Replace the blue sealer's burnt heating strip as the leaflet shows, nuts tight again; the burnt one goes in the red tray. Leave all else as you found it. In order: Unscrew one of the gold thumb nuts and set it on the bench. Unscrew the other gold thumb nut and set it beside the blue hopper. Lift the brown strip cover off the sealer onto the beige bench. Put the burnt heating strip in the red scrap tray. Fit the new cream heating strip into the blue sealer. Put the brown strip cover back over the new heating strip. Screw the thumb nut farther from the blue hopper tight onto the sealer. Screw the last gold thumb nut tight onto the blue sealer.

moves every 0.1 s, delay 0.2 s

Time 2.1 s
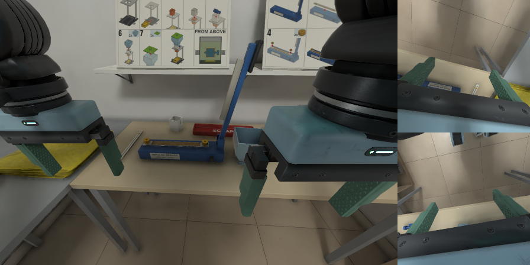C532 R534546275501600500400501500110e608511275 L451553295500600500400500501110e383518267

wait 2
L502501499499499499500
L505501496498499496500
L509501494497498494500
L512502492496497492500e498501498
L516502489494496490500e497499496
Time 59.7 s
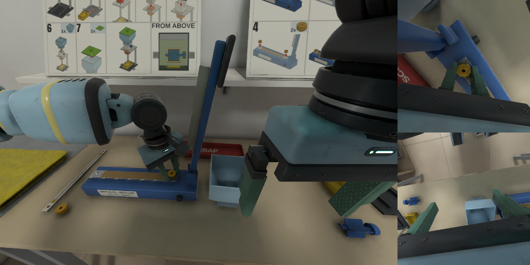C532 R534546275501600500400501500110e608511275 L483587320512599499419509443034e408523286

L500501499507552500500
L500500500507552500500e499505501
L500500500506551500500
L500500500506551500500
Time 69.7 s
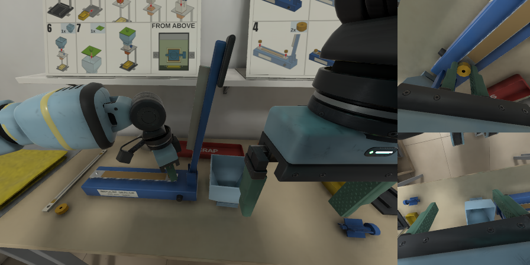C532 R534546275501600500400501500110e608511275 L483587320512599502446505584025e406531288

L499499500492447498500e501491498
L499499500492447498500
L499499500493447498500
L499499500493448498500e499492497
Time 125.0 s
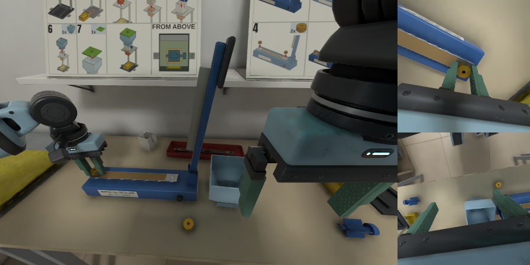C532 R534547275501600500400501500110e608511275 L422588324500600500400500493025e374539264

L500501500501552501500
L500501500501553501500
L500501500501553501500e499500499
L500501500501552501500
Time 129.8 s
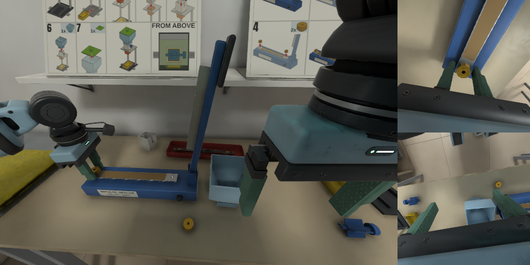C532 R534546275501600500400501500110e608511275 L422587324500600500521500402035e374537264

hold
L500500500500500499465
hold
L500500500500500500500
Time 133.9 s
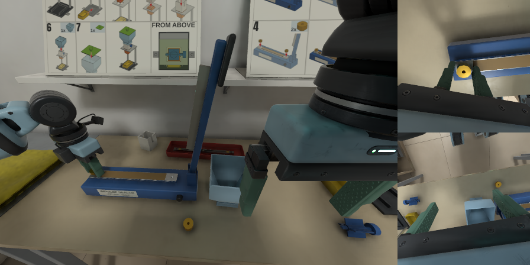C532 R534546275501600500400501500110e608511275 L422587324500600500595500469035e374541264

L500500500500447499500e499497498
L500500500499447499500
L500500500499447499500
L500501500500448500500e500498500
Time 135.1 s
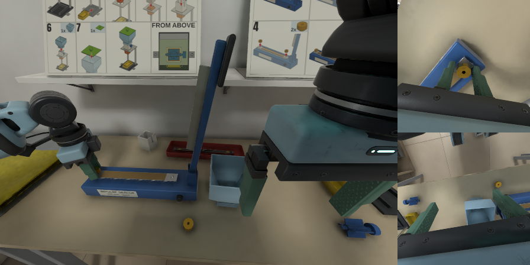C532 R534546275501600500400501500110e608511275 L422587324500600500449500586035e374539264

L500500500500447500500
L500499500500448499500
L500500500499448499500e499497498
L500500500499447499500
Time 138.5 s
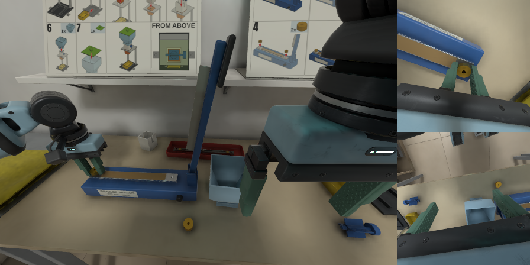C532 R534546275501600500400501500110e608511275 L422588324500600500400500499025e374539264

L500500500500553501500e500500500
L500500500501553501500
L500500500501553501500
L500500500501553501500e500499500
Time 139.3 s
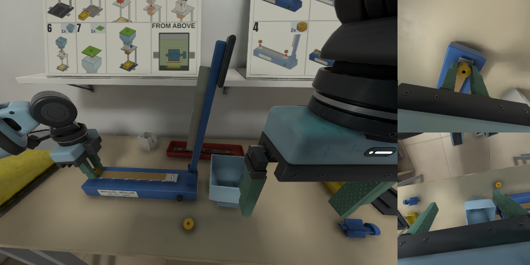C532 R534546275501600500400501500110e608511275 L422588324501600499504501600025e374540264

L500500500501553500500
L500500500501553500500
L500500500501553500500e500500500
L500500500501552500500
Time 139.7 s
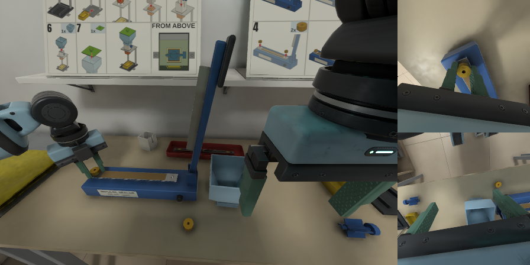C532 R534546275501600500400501500110e608511275 L422588324500600499574500567025e374541264

L500500500501552500500
L500500500501553500500e500500500
L500500500501549500500
L500500500501530500500
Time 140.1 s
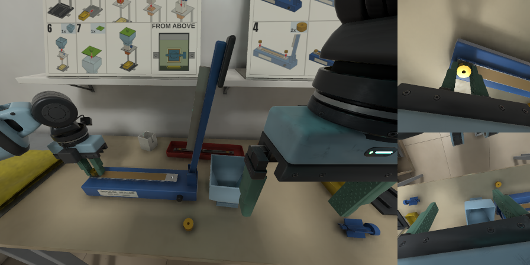C532 R534546275501600500400501500110e608511275 L422588324500600499600500493025e374542264

L500500500501507500510
L500500500501480500500
L500500500500458500500e500497500
L500500500500449499500
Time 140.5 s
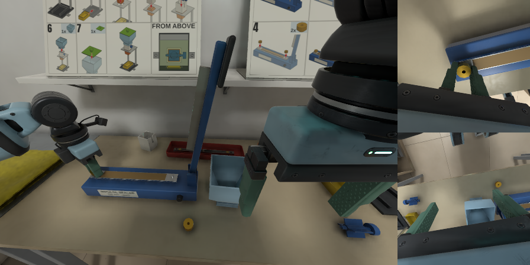C532 R534547275501600500400501500110e608511275 L422588324500600500586500450032e374542264

L500500500500447499500
L500500500500447500500e500496499
L500500500499447500500
L501500500499447499500
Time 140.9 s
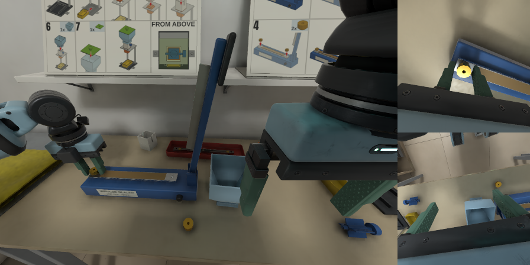C532 R534546275501600500400501500110e608510275 L422587323500600500600500508035e374541264

L500502500499447499500
L500499500500448500500e500497500
L500499500500448500500
L500499500500447500500
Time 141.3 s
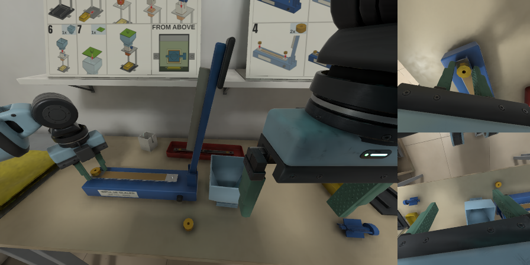C532 R534547275501600500400501500110e608511275 L422589324500600500554500584035e374542264

L499500500500447499500e499497498
L500500500499447499500
L500500500499447499500
L500501500499448500500
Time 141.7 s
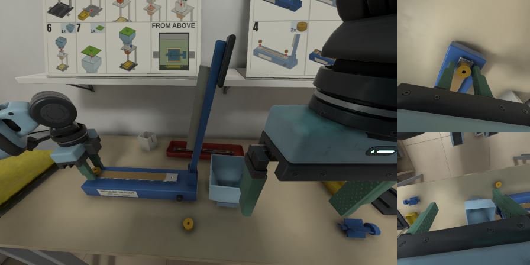C532 R534546275501600500400501500110e608511275 L422588324500600500487500599035e374540264

L500500500500448500500e500497500
L500500500500447499500
L500499500500447499500
L500500500500448499500e501497501
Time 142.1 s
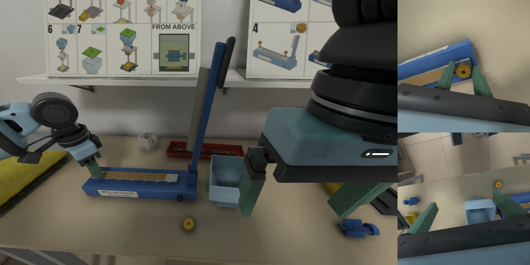C532 R534547275501600500400501500110e608511275 L422588324500600500414500551035e374539264

L500501500499448499500
L500500500499447499500
L500500500499447500500e501497501
L500500500500447500500
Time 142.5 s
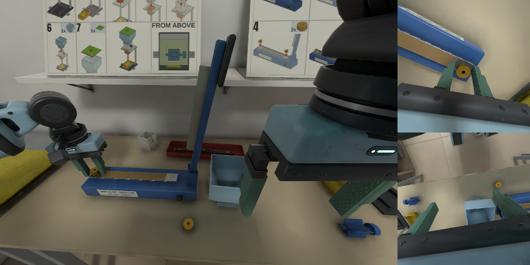C532 R534546275501600500400501500110e608511275 L422588324500600500404500473035e374538264

L500499500500447499500
L500500500500448499500e500497500
L500500500500448500500
L500500499499447500500
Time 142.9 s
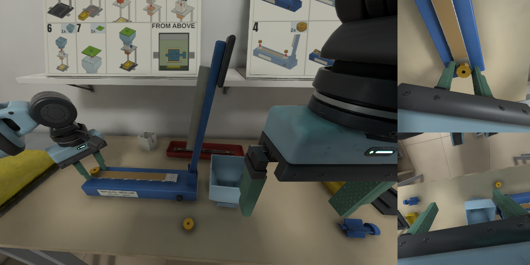C532 R534546275501600500400501500110e608511275 L422588324500600500445500416035e374538264

L500500500499451499500
L500500500500470499500e499498499
L500500500500490500500
hold
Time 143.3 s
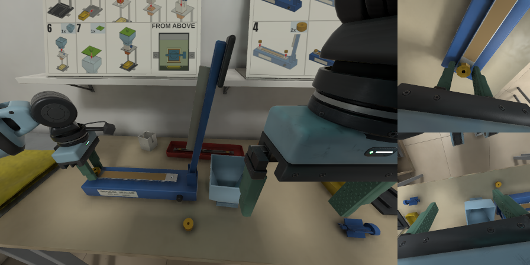C532 R534546275501600500400501500110e608511275 L422588324500600500522500402035e374538264

L500500500500500500465
hold
hold
hold
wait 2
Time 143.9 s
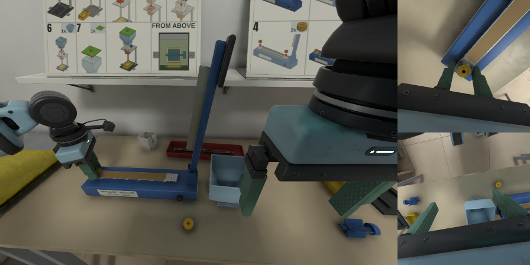C532 R534546275501600500400501500110e608511275 L422588324500600500538500408035e374537263

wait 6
L500501499
hold
hold
L500501499500522500500
L500501499501545501500
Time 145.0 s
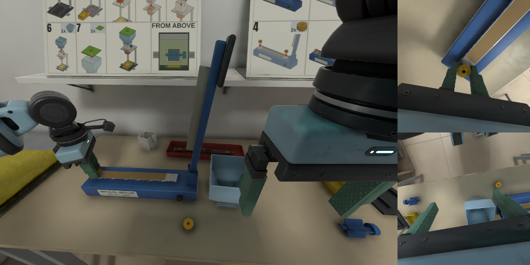C532 R534546275501600500400501500110e608511275 L422588324500600500538500408025e374537263

L500501499501553501500e499500499
L500501499501553501500
L500501499501553501500
L500501499500554501500e499501499
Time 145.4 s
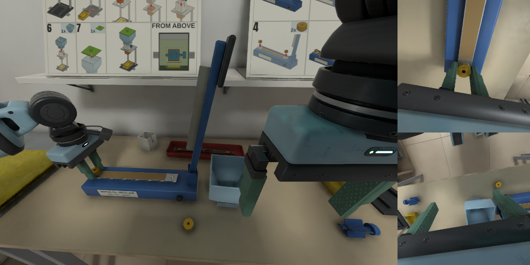C532 R534546275501600500400501500110e608511275 L422588324500600500486500401025e374538263

L500501499500554500500
L500501499500553501500
L500501498501553501500e499500499
L500501498501554501500
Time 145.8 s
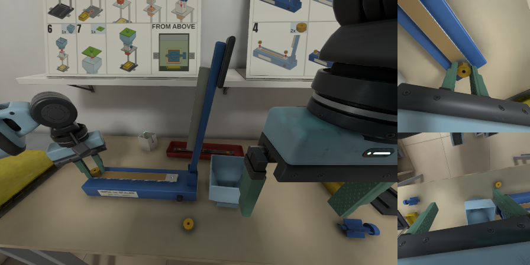C532 R534547275501600500400501500110e608511275 L422588324500600500413500450025e374539264

L500501498500554501500
L500501498500554501500
L500501498500553501500e500499500
L499501498500553501500
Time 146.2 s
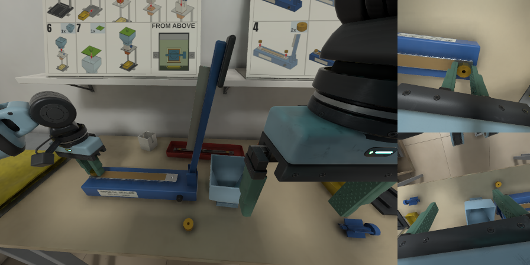C532 R534546275501600500400501500110e608511275 L422588324501600500404500528025e374539263

L499501498500554502500
L499501499501553502500
L499501499501553501500e500499500
L499501499501554501500
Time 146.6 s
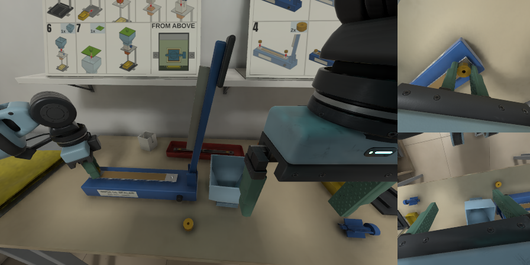C532 R534546275501600500400501500110e608511275 L422588324501600500454500589025e374540264

L499501499501554501500
L499501499501553501500
L499501499501553501500e499502499
L499501499501554501500
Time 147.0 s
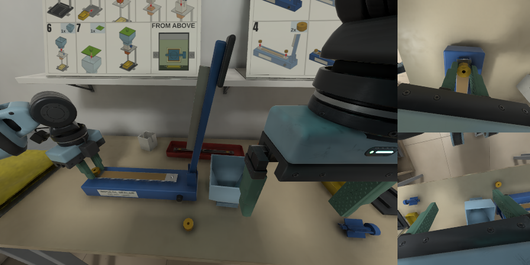C532 R534546275501600500400501500110e608511275 L422588324501600499532500595025e374540264

L499501499501554501500e500500500
L499501499501553501500
L499501499501553500500
L499501499501553500500e500500500
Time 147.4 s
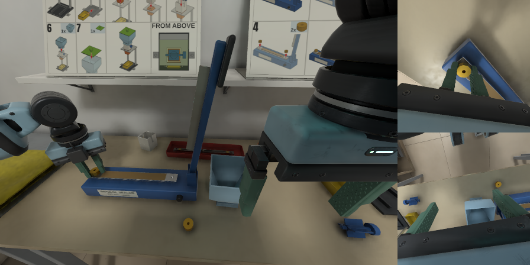C532 R534546275501600500400501500110e608511275 L422588324500600499591500542025e374541264

L500501499501553500500
L500501499501550500500
L500501499500532501500
L500501499500508500510
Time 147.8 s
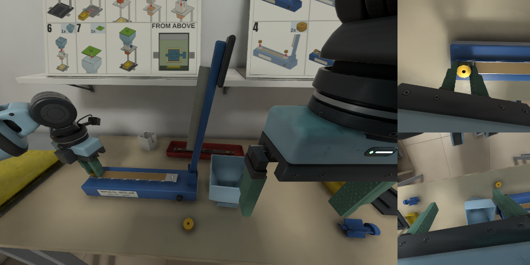C532 R534546275501600500400501500110e608511275 L422588324500600500594500465025e374541264

L500501499500481500500e499496498
L500500500500459500500
L500499500500451500500
L500500500500450500500
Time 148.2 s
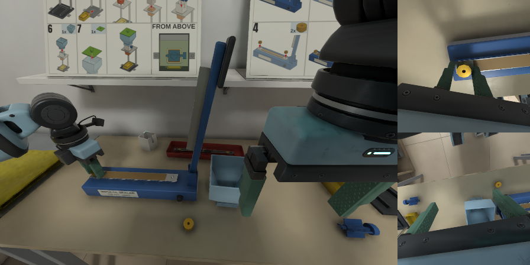C532 R534547275501600500400501500110e608511275 L422589324500600500595500468035e374542264

L500500500500450500500e500497500
L500500500499449499500
L500499500499449499500
L500500500500450500500
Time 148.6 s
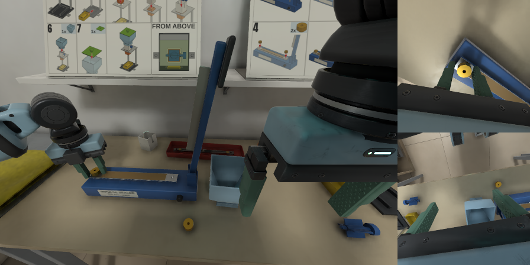C532 R534546275501600500400501500110e608511275 L422588323500600500590500543035e374541264

L500501500500450500500e501497501
L500500500500450499500
L500500500499450499500
L500500500499449499500e501498501
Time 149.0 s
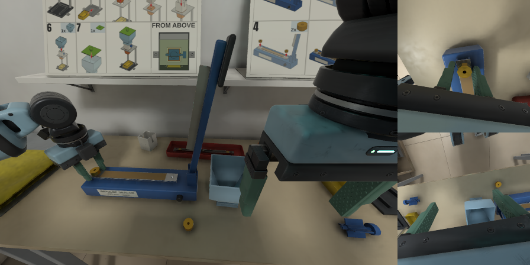C532 R534546275501600500400501500110e608511275 L422588323500600500534500594035e374540264

L500500500500449500500
L500499500500450500500
L500500500499450499500e500499500
L500500500499450499500
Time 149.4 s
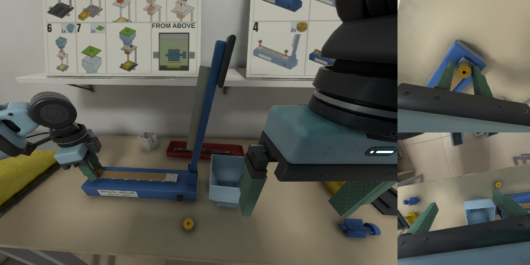C532 R534546275501600500400501500110e608511275 L422588323500600500459500591035e374540264

L500500500500450500500e501497501
L500500500500449500500
L500500500500449499500
L500500500500450499500e500498500
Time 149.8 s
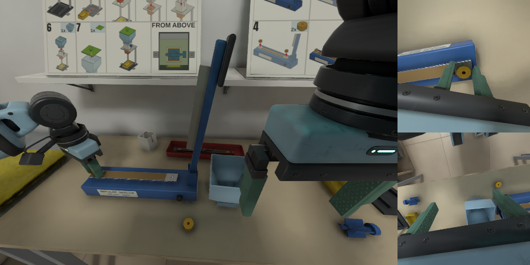C532 R534546275501600500400501500110e608511275 L422588323500600500407500537035e374539264

L500500500499450499500
L500500500499450499500
L500500500500450500500e499497498
L500500500500449500500
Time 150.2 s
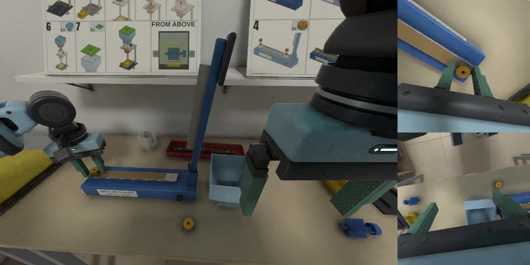C532 R534546275501600500400501500110e608511275 L422587323500600500408500461035e374538263

L500500500500449499500
L500501500499453499500e499497499
L500500500500471500500
hold
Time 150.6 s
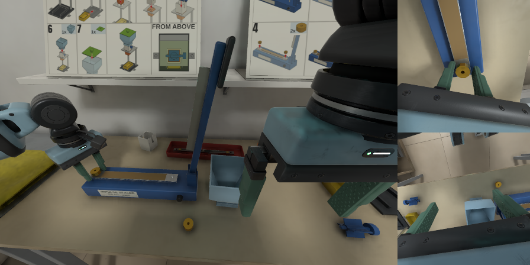C532 R534547275501600500400501500110e608511275 L422589323500600500461500408035e374539264

hold
L500500500500500500465
hold
hold
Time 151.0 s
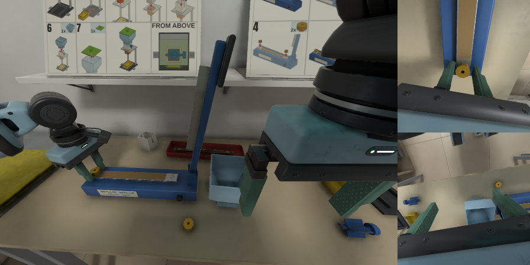C532 R534546275501600500400501500110e608511275 L422588323500600500477500403035e374537263

hold
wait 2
L500500499500523500500
L500500499500546500500
L500500499500553501500
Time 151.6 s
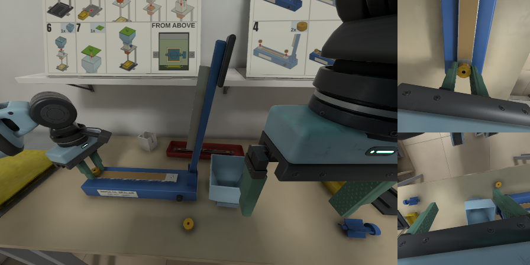C532 R534546275501600500400501500110e608511275 L422588323500600500477500403025e374537263

L499500499500554501500e500499500
L500500499500554501500
L500500499500554501500
L500500499500554501500
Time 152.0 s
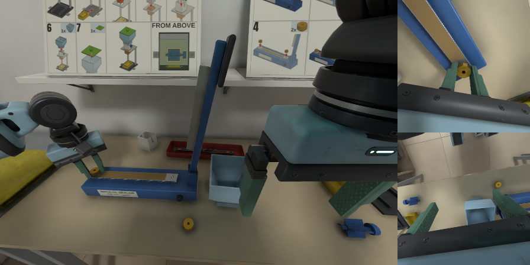C532 R534546275501600500400501500110e608511275 L422588324500600500417500444025e374538263

L500500499501554501500e500499500
L500500499501554501500
L500500499501554501500
L500500499500554501500
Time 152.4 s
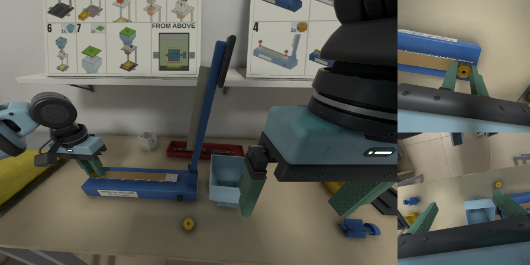C532 R534547275501600500400501500110e608511275 L422588324501600500401501512025e374539264

L500500499501554501500e500499500
L500500499501554501500
L500500499501554501500
L500500499501554501500
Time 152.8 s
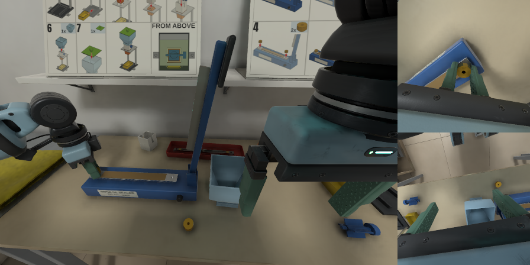C532 R534546275501600500400501500110e608511275 L422588324501600500440501580025e374540264

L500500499501554501500e500499500
L500500499501554501500
L500500499502551501500
L500500499501533501500
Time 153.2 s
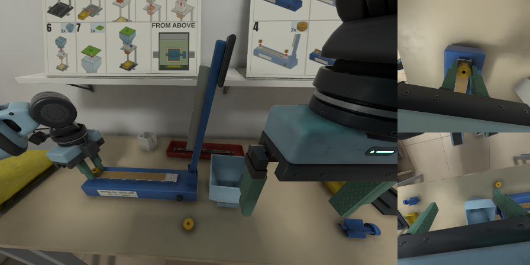C532 R534546275501600500400501500110e608511275 L422588323501600499527501596025e374540264

hold
L500500499500504500500
hold
L500500499500503500513
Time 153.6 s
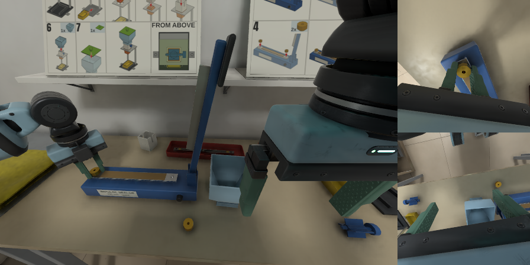C532 R534546275501600500400501500110e608511275 L422588324500600500568500574025e374541264

hold
hold
hold
L500501500
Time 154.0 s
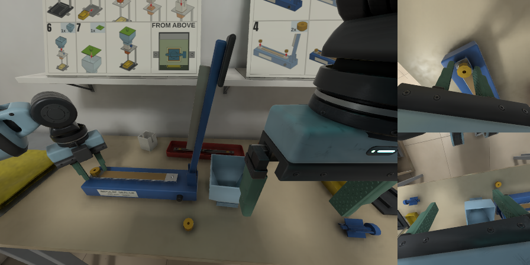C532 R534546275501600500400501500110e608511275 L422588323500600500569500573038e374541264

hold
L500500500
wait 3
L500491500
L502483499500499499503
